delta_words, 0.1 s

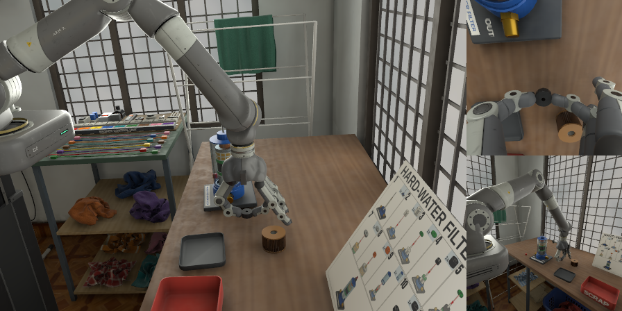R -6 558 934, 0 100 0, 100 0 -5, 25, tips 0 -27 157, 30 99 175, 0 22 159, -30 102 174. Base. Camera 1437, -3 38 92, 100 8 0

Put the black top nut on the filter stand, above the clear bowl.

R right 4 up 17 away 9 ccw 6 close 16t500506498i500499500m500489496r500506496 B500500500
